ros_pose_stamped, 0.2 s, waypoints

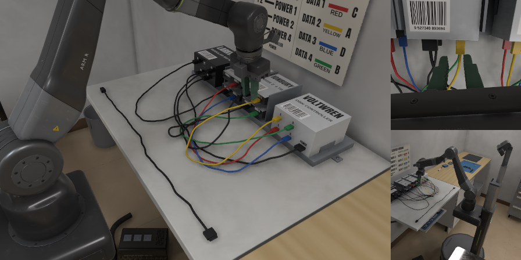R 666 40 119, 18 2 -98, 12 -99 0, 22. Base. Camera 114 -567 575, 41 69 -59, 86 -51 1
pose: {position: {x: 0.6663, y: 0.0403, z: 0.1193}, orientation: {x: -0.994, y: -0.059, z: -0.089, w: 0.006}}
gripper: {position: 0.0217}
base: {forward: 0.0000, left: 0.0000, turn_left: 0.000}

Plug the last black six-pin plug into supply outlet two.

pose: {position: {x: 0.6334, y: 0.0711, z: 0.1355}, orientation: {x: -0.988, y: -0.128, z: -0.088, w: 0.012}}
gripper: {position: 0.0247}
